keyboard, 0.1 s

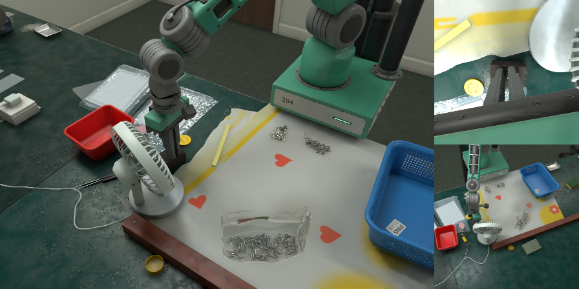R -118 639 652, 0 100 0, -54 0 -84, 9. Camera 681, 0 69 73, 100 1 0

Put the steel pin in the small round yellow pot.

> x9
